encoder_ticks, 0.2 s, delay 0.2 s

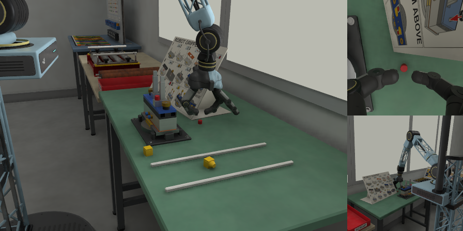R joints 5 47 -4 106 21 31 -29, 689 -52 40, -2 14 -99, 100 5 -1, 21, tips 0 -23 158, 30 125 157, 0 21 160, -30 125 157. Torso joints 604. Base. Camera 371 -1009 423, 20 91 -36, 98 -21 1
2106,2579,2003,3259,2291,2397,1714,21,0,-23,158,30,125,157,0,21,160,-30,125,157,604,0,0,2048

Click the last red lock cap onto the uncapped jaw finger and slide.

2109,2582,2006,3262,2293,2389,1711,21,0,-23,158,30,125,157,0,22,160,-30,125,157,604,0,0,2048
